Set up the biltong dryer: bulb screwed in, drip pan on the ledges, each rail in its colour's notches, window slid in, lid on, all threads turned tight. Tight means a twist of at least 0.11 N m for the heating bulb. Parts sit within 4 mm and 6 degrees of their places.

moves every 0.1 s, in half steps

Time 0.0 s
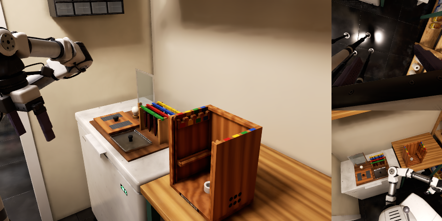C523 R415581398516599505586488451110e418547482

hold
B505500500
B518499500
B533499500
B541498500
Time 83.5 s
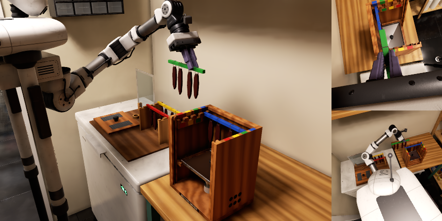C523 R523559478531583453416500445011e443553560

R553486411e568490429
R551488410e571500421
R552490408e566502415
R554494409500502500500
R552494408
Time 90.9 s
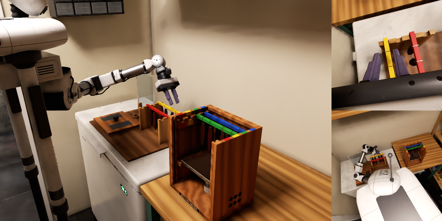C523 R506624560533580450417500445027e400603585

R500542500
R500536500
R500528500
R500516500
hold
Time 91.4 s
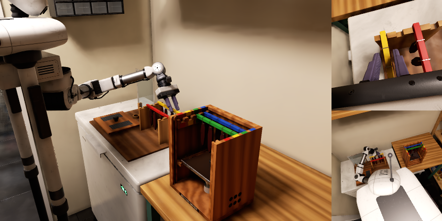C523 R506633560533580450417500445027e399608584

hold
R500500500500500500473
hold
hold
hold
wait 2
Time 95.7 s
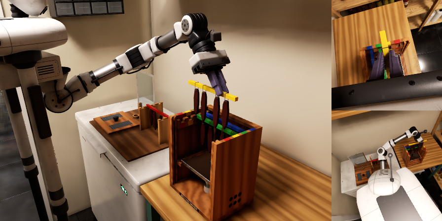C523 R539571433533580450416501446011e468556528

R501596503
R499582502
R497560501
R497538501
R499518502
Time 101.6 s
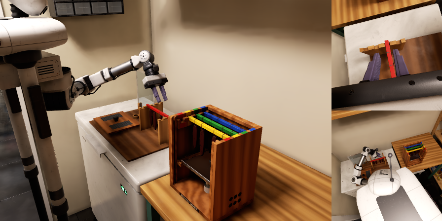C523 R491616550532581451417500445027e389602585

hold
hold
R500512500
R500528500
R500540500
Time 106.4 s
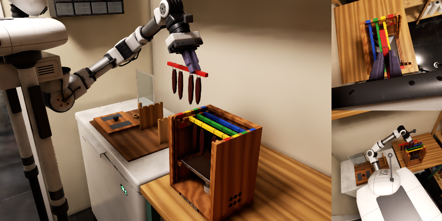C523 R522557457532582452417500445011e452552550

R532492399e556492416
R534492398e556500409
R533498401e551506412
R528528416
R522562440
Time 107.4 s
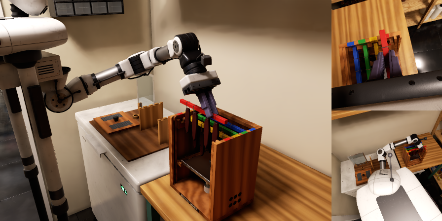C523 R531584428532581452416500445011e469564531

R500538500
R500520500
hold
R499498502
hold
hold
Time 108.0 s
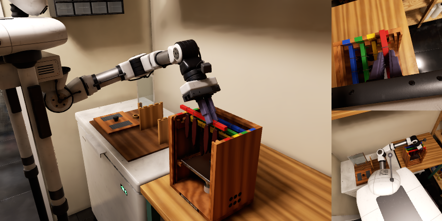C523 R532588429532582452417500445011e469566532

hold
R500510500
R499522502498502499500
R499530502
R499530502
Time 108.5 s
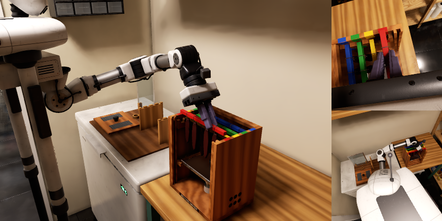C523 R531593429532581451416500446011e469569533

R500528500
R500528500
R500524500
R500518500
R500516500
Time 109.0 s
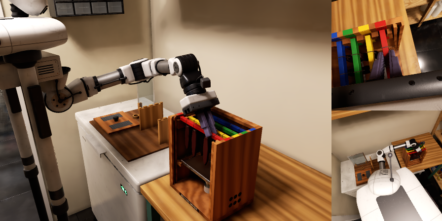C523 R531599429532581451416500445011e469572534

R500516500
hold
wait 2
R500502500500500500513
hold
hold
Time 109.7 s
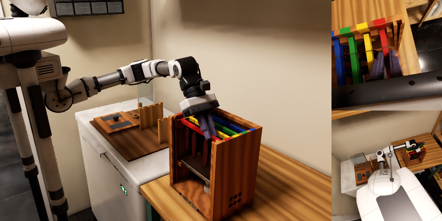C523 R531601429532581451416500445019e469573535

R500500500
R500490500
R500474500
R499452502
R499430504
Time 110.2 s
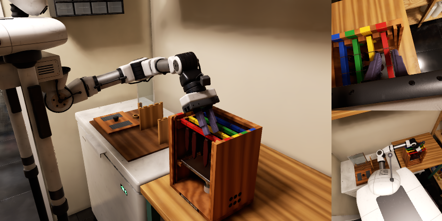C523 R531596429532581451416500445024e469570534

R493430525
R480448561
R472472592500500500504e462506571
R467490603
R467502605
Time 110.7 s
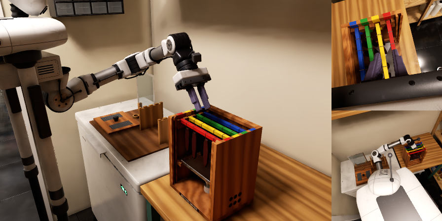C523 R526584447532581451416500445024e461568547

R466504607
R466504607
R466504607
R466504607
R467504605
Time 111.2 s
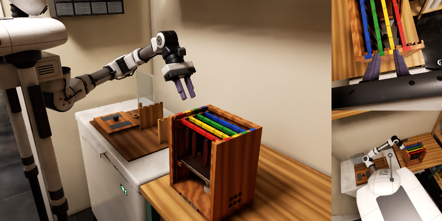C523 R516585476532581451416500445028e444575567

R467504605502500501500
R467504605
R466502607e433532540
R467502605e435534534
R467504605
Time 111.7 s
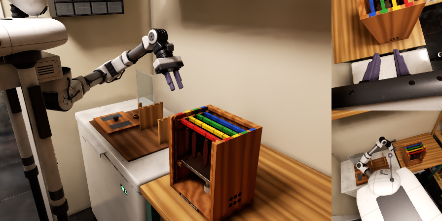C523 R507585505532581451416500445028e425583579

R469504606
R467502605
R467502605
R467504605
R469504606502498501500
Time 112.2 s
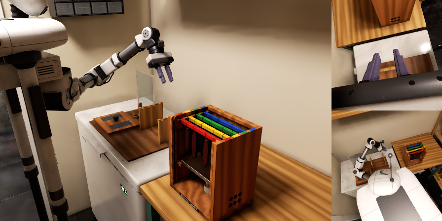C523 R498586534531581451416499445028e408589585

R469502606
R467502605
R467502605
R467504605e454484505
R467504605e444464503
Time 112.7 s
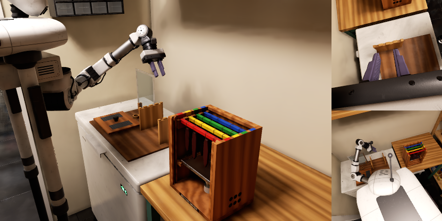C523 R488587563532581451417499445028e395590586

R467502605e453458502
R469502606e464460500
R469504606e473460497
R469504606503500499500e480454495
R467502605e493460495
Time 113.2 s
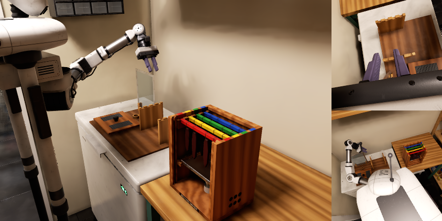C523 R479588592532582452417500445028e386579586

R469500597e504458495
R474502586e516466497
R480504569e520482497
R486504550
R494502530
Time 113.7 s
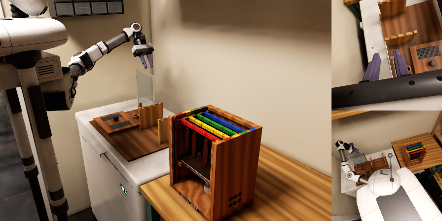C523 R472588613532582452417500445028e390572585

R499500510
hold
hold
hold
R501514498500498500500
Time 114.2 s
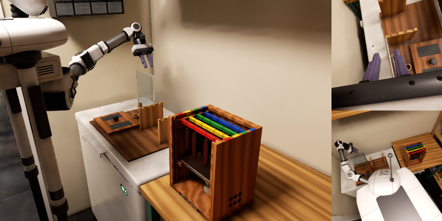C523 R472588615532582452417500445028e391571585

R501528498
R499538497
R501540496
R501540498500498500500
R500536500
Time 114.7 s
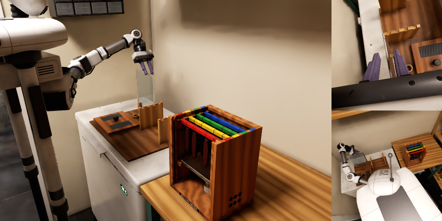C523 R472599614532582453417500443028e387577586

R500532500
R500526500
R500516500
hold
hold
R500500500500500500472
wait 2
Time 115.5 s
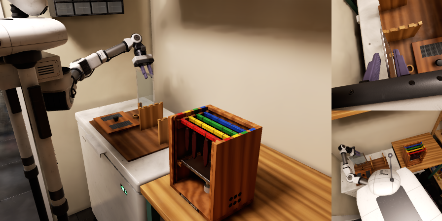C523 R472603614532582453417500444028e386580586

hold
hold
hold
hold
hold
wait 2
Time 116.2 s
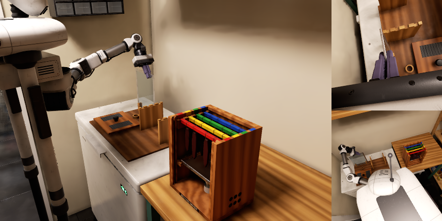C523 R472603614532582453417500444003e386580586

R500484500
R500464500
R498438499
R496420499
R490404492e507428487
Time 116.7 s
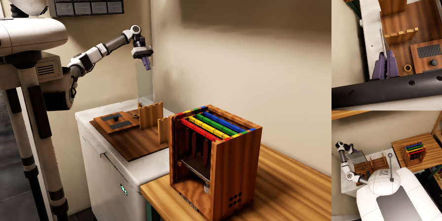C523 R471589614533582452417500444004e389574586

R479398486e493422483
R462402476
R450412463
R452418449
R466424435
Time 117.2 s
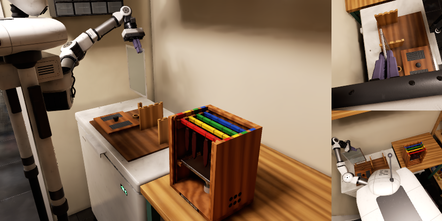C523 R461564604533582453418500443003e381559581

R493440419500502500500
R518456407
R533468401
R536472398
R536472398
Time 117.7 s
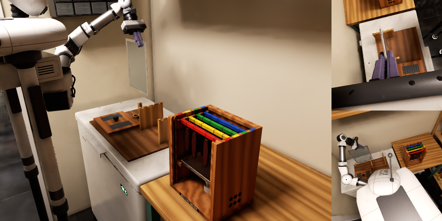C523 R467553578533582453417500444003e376553579

R536470398500502500500
R538470399
R538472399
R538472401e536484496
R537472403e554500504
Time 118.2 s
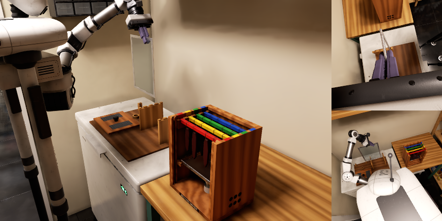C523 R477546551532582453417500444003e381547577

R538472401e559496502
R536472400499500502500e565494498
R534472399e574496495
R535472402e577496492
R537472403e582494485
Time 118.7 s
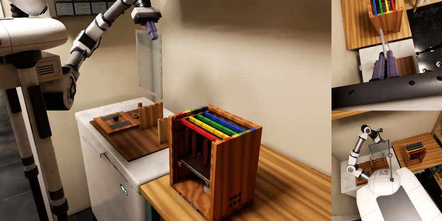C523 R487538523532582452417499444003e400546576

R538472401501502498500e588494478
R538470401e589490470
R536470400500500500500e590490462
R535472402e593492455
R537474403e585486447
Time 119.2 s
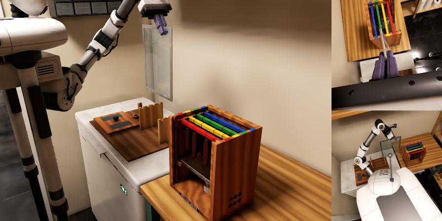C523 R498530496532582452417500445003e425544567

R538476401e578484441
R536480398500502500500e579488435
R536486398e581496429
R538490399e571494426
R538494399e569498420
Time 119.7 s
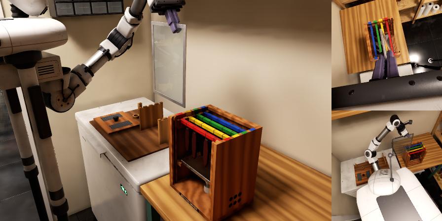C523 R508526468531582452416500445003e446541548

R536496398e561496418
R537496396e558500410
R539496397e548494407
R539498397e536490405
R536496400500500500500e534496399
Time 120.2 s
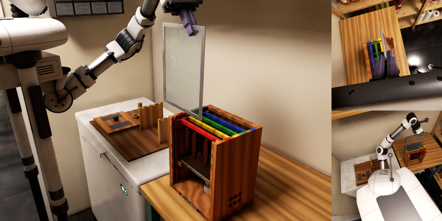C523 R519526439531582452416500445003e461540523

R532498410e525498405
R530502422
R521506446500500500500
R513510471
R506506489
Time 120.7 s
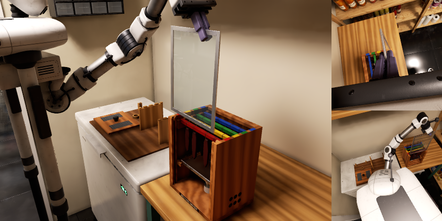C523 R525527424531582452416500446003e465539505

hold
hold
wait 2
R499502502500500500500
R501506504498500499500
R501508504496500499500
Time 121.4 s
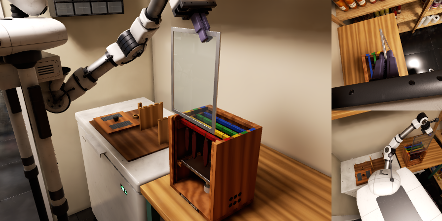C523 R525528424532581451416500446003e465540506

R500508506496500499500
R499508504496500499500
R499508504496500499500
R498510506496500499500
R498510506
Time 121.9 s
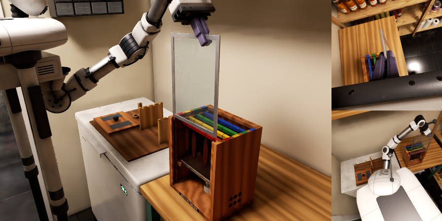C523 R525531425533579448416499446003e466544512

R496508505
R494506504501500498500
R494504506
R497500509
R498500506
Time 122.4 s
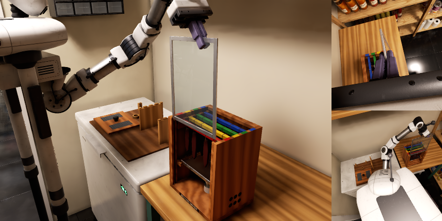C523 R524532426534578447416500445003e466545515

R500504500503500503500
R501508496505500504500
R502508494
R504508495506500502500
R504508495506500502500
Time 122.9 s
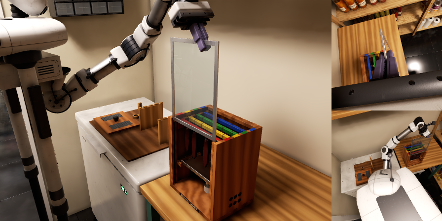C523 R524534425533579449416500445003e467545513

R504508495505500504500
R504508495505500504500
R502508494505500504500
R502506494
R501502498504500501500
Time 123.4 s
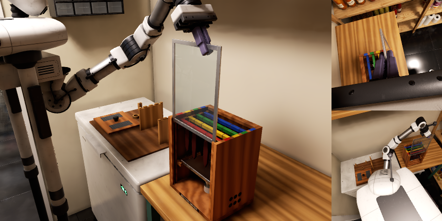C523 R526536424531582451416499445003e467545510

hold
hold
R501514498
R501528496
R504538495
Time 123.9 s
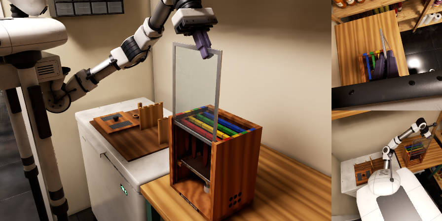C523 R526539423531582452416500445003e468546511

R501544496
R500558500
R500572500e515550531
R500582500
R500586500
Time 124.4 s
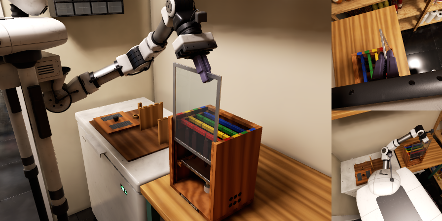C523 R526557422531582452417500445004e471557518

R499588502
R501590503
R501592503
R504590501
R504582501
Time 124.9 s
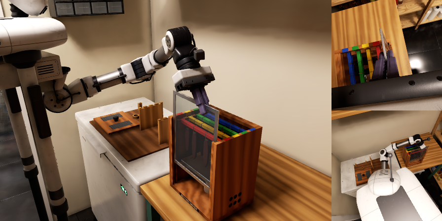C523 R526580422532582452416500445004e472569525

R503578503
R506562502
R506546502e502534505
R506540502e502530505
R506538502
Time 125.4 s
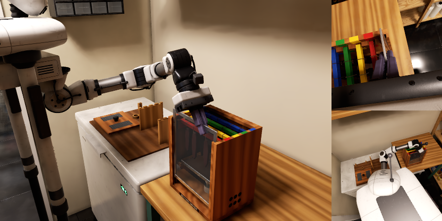C523 R525595422531582452416500446004e473578528

R506532502
R506528502
R506522502
R506516502
R506510500
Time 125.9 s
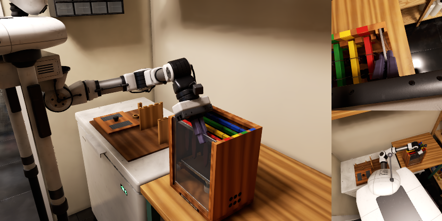C523 R525602422531582452416500446003e473582529

hold
hold
hold
R502500501
hold
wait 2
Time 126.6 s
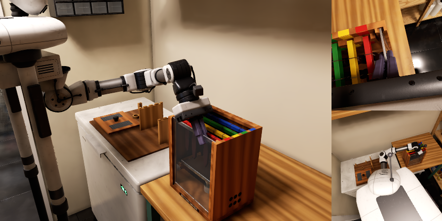C523 R525602422531582452416500445003e473582529

R500500500
hold
hold
hold
hold
R500500500500500500516
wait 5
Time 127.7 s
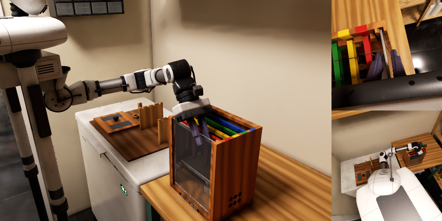C523 R525602422531582452416500446019e473582530

R502488501
R504472501499500502500
R506452502
R502434501
R490430516
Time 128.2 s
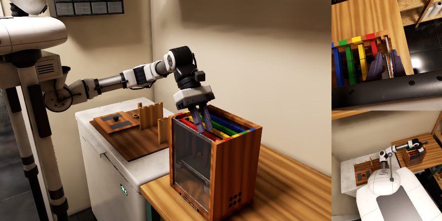C523 R526590423531582452416499446019e473576528

R473442546500498500500
R459466573500496500530
R450490586500494500500
R446508591502494501500e455520584
R446512593502496501500e451528582
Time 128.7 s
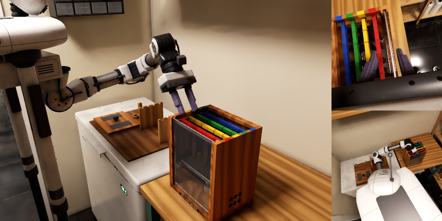C523 R513585444533582453419500442048e464575545

R446514593502496501500e443526582
R446514593502494501500e438526578
R446516591501494503500
R446520591501494503500
R446526591
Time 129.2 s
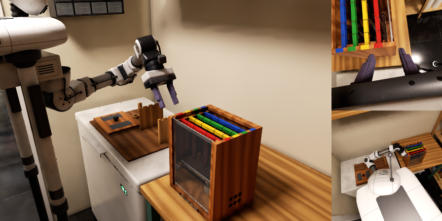C523 R499589469535583456422500438049e447583565

R447532589500496500500
R449534590500494500500
R449534590502494501500e409556546
R448534587501496503500e406560537
R448536587501496503500e403558529
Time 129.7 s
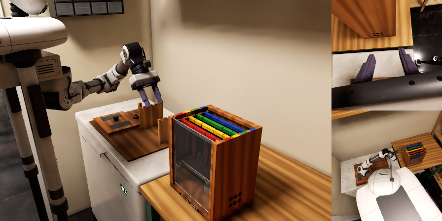C523 R484598493537583457425499434049e422597580

R449536588502494501500
R449536588502494501500
R448534587501496503500
R448534587501496503500
R449536588502494501500
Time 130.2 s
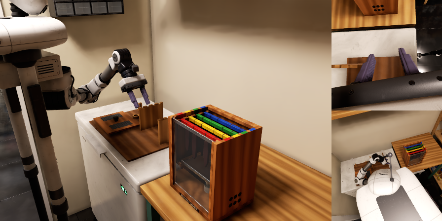C523 R470608517538583460428500430049e392614582

R450536586502494501500
R450534586501496503500e399536474
R449534588501496503500e395520473
R449534588502494501500e401518467
R448532587502494501500e403504468
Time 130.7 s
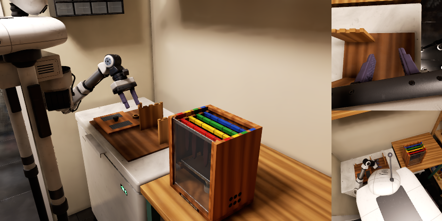C523 R456618541540583462432500427049e364624575

R449534588502494501500e410498466
R449534588502494501500e417486466
R449534588501494503500e431492467
R448534587501494503500e446500468
R449534588502496501500e446486472
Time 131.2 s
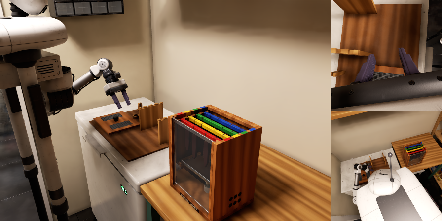C523 R441627565541584465435499424049e343624565

R449534588502496501500e454482475
R449532588502494501500e468494478
R449534588502494501500
R453532583502494501500e481490489
R457528572e476470496
